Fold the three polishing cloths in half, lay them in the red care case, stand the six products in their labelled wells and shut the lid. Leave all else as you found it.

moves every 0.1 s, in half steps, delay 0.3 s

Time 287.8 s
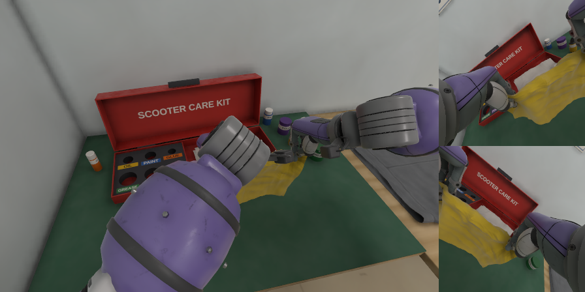C543 R546593340496599511464488592000t511551618i520540621m502559625r487547622e626570336 L500593329497599511524512404000t513461624i522451625m503452626r487453622e470567238

R490516461493504497500 L489514467493504497500
R490514465493504497500e477484498 L489514471494504499500
R493512469493504497500e483474493 L492512473494504499500
R495510472e489482496 L494510479
R497508480496502499500e489492498 L495508485
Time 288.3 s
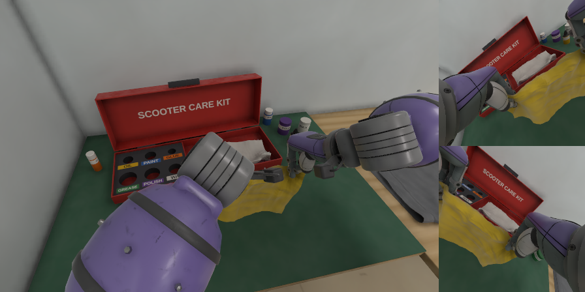C543 R542596330498600506466494594000t511551618i520540621m502559625r487547622e619568336 L497596320499600506521506402000t513461624i522451625m503451626r487453622e466569230

L497504494498502500500
R500500498
hold
hold
hold
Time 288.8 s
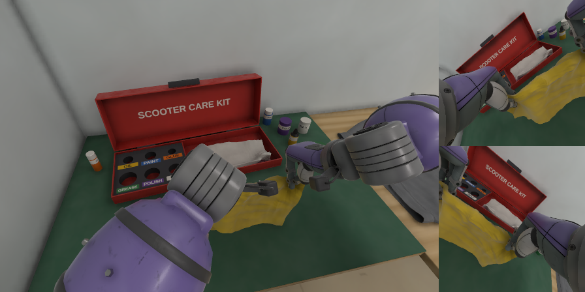C543 R542598325499600503469497595000t511552618i520540621m502559625r487547622e615564335 L495598316499600503519504402000t513461624i522451625m503451626r487453622e464571226

hold
hold
hold
hold
hold
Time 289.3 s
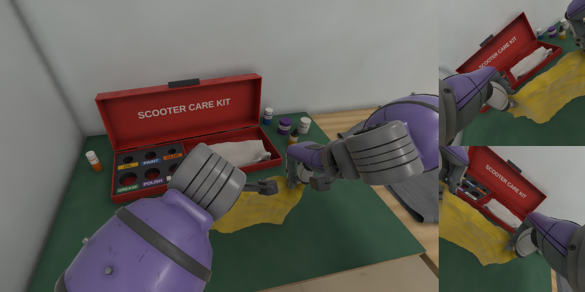C543 R542598325499600503468497595000t511552618i520540621m502559625r487547622e615564335 L495598316499600503519503402000t513461624i522451625m503451626r487453622e465571227

hold
hold
hold
hold
hold
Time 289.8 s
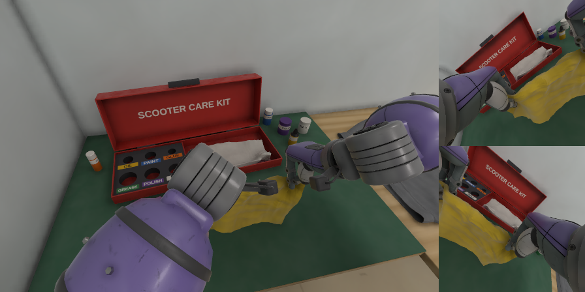C543 R542598325499600503468497595000t511552618i520540621m502559625r487547622e615564335 L495598316499600503519503402000t513460624i522451625m503451626r487453622e465571227

hold
R498506502 L500504502
R497510507 L499510506
R498516511 L498516511
R496518515502500502500 L496518513
R497518517 L497518517
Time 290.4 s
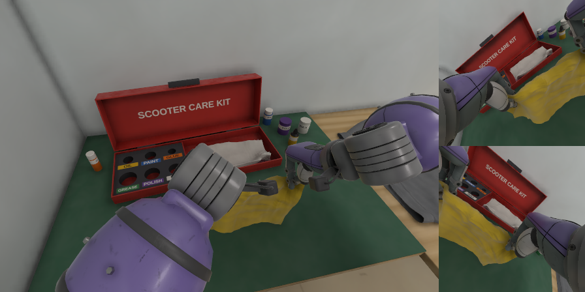C543 R541599325499600503468497595000t511552618i520540621m502559625r487547622e615564335 L496598316499600503519503402000t513460624i522451625m503451626r487453622e465571227

R497516517i498484490 L497516519
R497516519 L497516519502498500500
R495514521502500502500 L497514519504498501500
R495512521504500501500 L495512521504500501500
R495510521507500503500 L496510523506500501500
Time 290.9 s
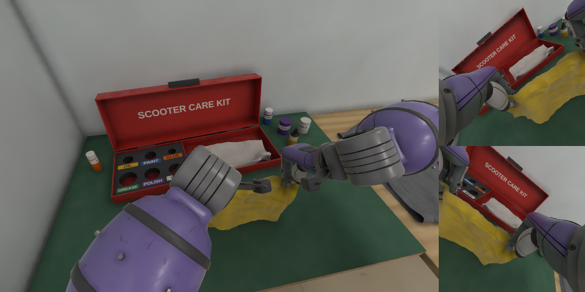C543 R540603329499600504468496595000t511552618i520540621m502559625r487547622e616567336 L495603320499600503519503402000t513460624i522451625m503451626r487453622e465573229

R496510523507500503500 L496510523506500501500
R496508523507500503500 L496508523506500501500
R498508523504500501500 L495508521506500501500
R496506523504500501500 L495506521506500501500
R496506523506500501500 L496506523504500501500
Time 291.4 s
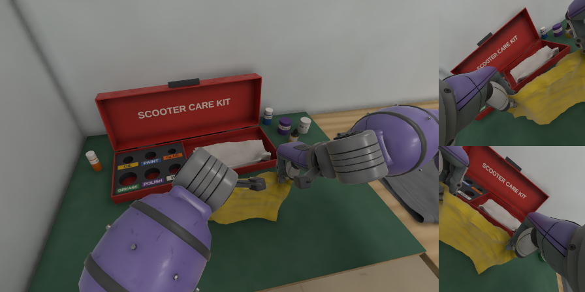C543 R539606335497600508468491594000t511552618i520540622m502559625r487547622e618570337 L494606326499600508520508402000t513461624i522451625m503451626r487453622e466575232

R496506523507500503500 L496506523504500501500
R495506521505500503500 L496506523506500501500
R497504519504500501500 L495504519506500501500e503498506
R496502515504500501500 L496502515504500501500
R498502512 L498500511
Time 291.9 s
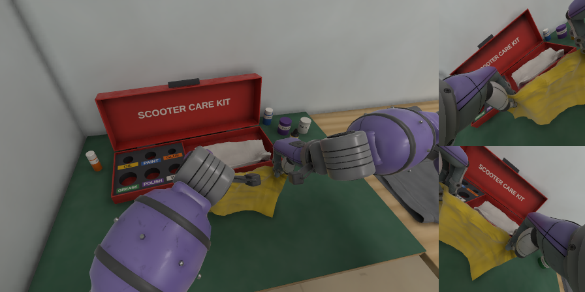C543 R538608342495599513469486594000t511552618i520540622m502559625r487547622e619572337 L492608332498599512520513403000t513461624i522451625m503451626r487453622e466577235

L499502506502500500500
hold
hold
hold
hold
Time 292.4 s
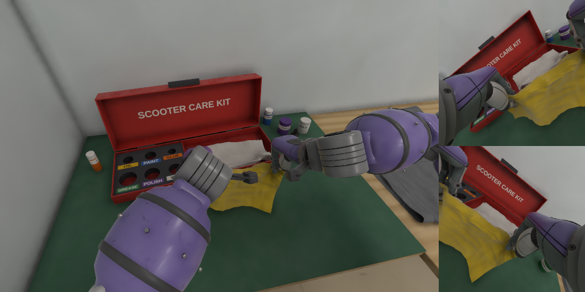C543 R538608345495599515469484594000t511552618i520540622m502559625r487547622e620573338 L492608336497599515520515403000t513461624i522451625m503452626r487453622e467577236

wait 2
R500504500502500500500 L502504498502500502500
R500510498506500501500 L502510498504502501500
R501516496506500501500 L501516496507502503500
R501520494506500501500 L499520496507500503500
R503520493504500501500 L501520494506500501500
R503520491 L503520491
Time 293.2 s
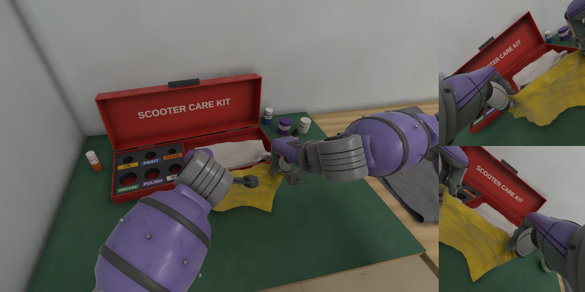C543 R537609344494598518469481593000t511552618i520540622m502559625r487547622e620574338 L492609335497598518519518403000t513461624i522451625m503452626r487453622e467578236

R502518489 L502518489
R502516489 L502518488
R502516488 L502516488
R504516485 L504514485
R504514485 L504512485
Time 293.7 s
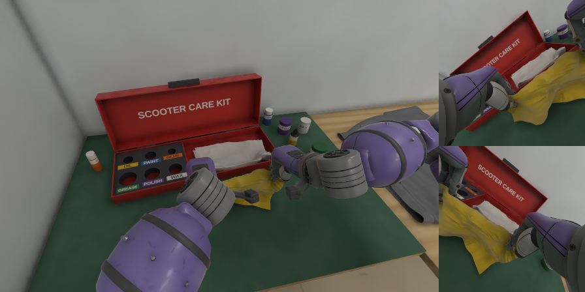C543 R538614342493598520469479593000t511552618i520540622m502559625r487547622e619576338 L492614333496598521519521404000t513461624i522451625m503452626r487453622e465582233

R502510486 L502510486
R500506488 L502508489
R501504492 L501506492
hold
L500500498
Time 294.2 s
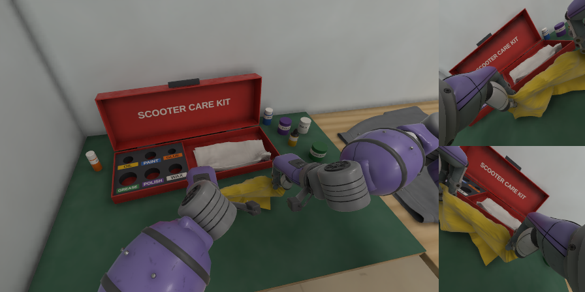C543 R539618339493598520469479593000t511552618i520540622m502559625r487547622e618577338 L493618330496598521519521404000t513461624i522451625m503452626r487453622e463584230

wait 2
L500500500
R502502498 L500502498
R501506494 L501506494498500500500
R502512489498500498500 L502510489
R502514486 L504514487498500500500
R503516483 L503516483496500501500
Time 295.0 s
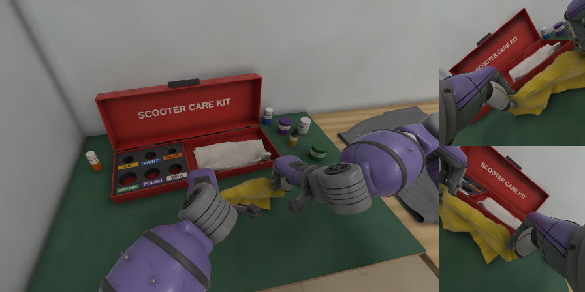C543 R539618338493598520469479593000t511552618i520540622m502559625r487547622e618577338 L493618329496598521519521404000t513461624i522451625m503452626r487453622e463584229

R503516481498500498500e494496501 L503516481496500499500
R505516481496500499500e494496499 L503516481
R503512481e494500501 L503514481498500498500
R505514481496500499500e492506501 L505514481496500501500e496494487
R505514481 L505512481496500501500e496494487
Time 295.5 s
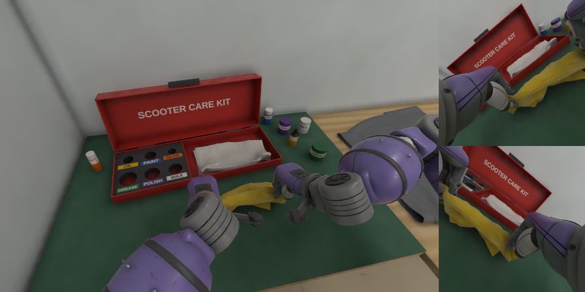C543 R540622334494598518469481593000t511552618i520540622m502559625r487547622e616578339 L494622325496598518519519404000t513461624i522451625m503452626r487453622e462586227

R505512481 L505510481
R503512479498500498500 L505512479498500498500
R503512479496500499500 L503512479496500499500
R503510481e492492499 L503510481
R503508483e489488498 L504508485
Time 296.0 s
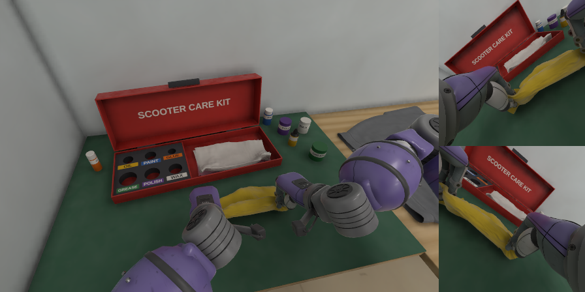C543 R541625329495599516469483593000t511552618i520540622m502559625r487547622e615579339 L495625320496599516519516403000t513461624i522451625m503451626r487453622e461586224

R502504488e491484497 L502506488
R503504491e496492499 L501504492498500500500
R502502498498500498500e498496498
R500500500e498498498
hold
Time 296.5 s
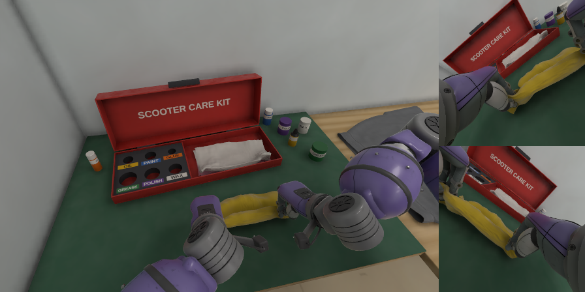C543 R541628324495599514468485594000t511552618i520540622m502559625r487547622e612577339 L496628315497599514519515403000t513461624i522451625m503451626r487453622e460587221

hold
hold
R501500496 L501500496
R502500489 L502502489
R503502481498500502500 L503502481500500498500
R505502479e489488498 L504502477
